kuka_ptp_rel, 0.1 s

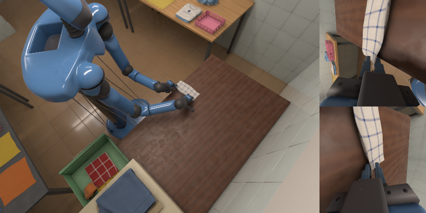R joints -3 12 85 32 -63 -134, 626 -85 29, 52 50 -69, 54 44 72, 16. L joints -40 6 92 -45 -85 -13, 513 52 29, 59 42 -69, -54 -44 -72, 16. Torso joints 646. Base. Camera 415 -693 1232, -4 43 -90, 99 -9 -8

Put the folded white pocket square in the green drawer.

R: PTP_REL {A1 0.16, A2 -0.25, A3 0.68, A4 -0.03, A5 -0.44, A6 0.10}
L: PTP_REL {A1 -0.25, A2 0.00, A3 0.31, A4 -0.04, A5 -0.39, A6 -0.04}
